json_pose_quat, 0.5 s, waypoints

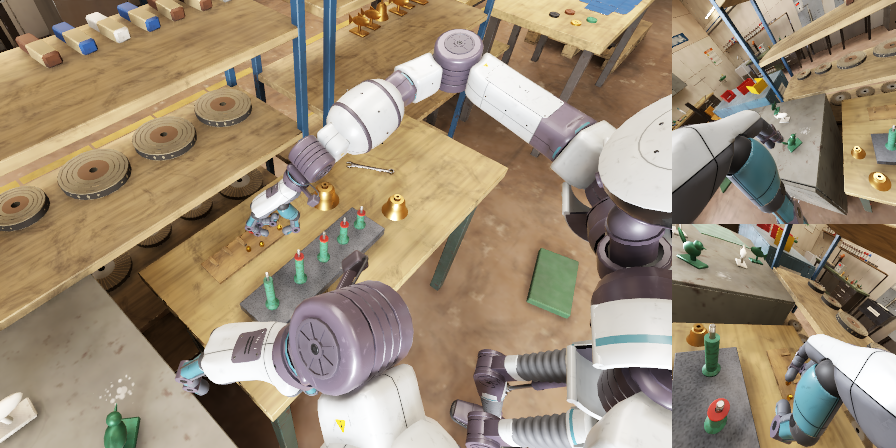R 800 -41 135, -9 2 -100, 92 39 -7, 19, tips 24 30 133, 25 86 135, 9 54 93. L 594 399 437, 0 -1 -100, -97 -24 0, 119, tips 21 14 152, 30 -130 154, 6 -130 154. Base. Camera 445 544 992, 20 -61 -77, -94 -34 3
{"right": {"position": [0.800, -0.041, 0.135], "rotation": [0.044, -0.551, -0.833, 0.016], "gripper": 0.019, "thumb": [0.024, 0.030, 0.133], "index": [0.025, 0.086, 0.135], "middle": [0.009, 0.054, 0.093]}, "left": {"position": [0.594, 0.399, 0.437], "rotation": [0.002, 0.789, -0.615, 0.003], "gripper": 0.119, "thumb": [0.021, 0.014, 0.152], "index": [0.030, -0.130, 0.154], "middle": [0.006, -0.130, 0.154]}, "base": [0.000, 0.000, 0.000]}

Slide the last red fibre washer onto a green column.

{"right": {"position": [0.925, -0.109, 0.036], "rotation": [0.098, -0.558, -0.824, 0.023], "thumb": [0.024, 0.030, 0.134]}, "left": {"position": [0.593, 0.399, 0.437]}}
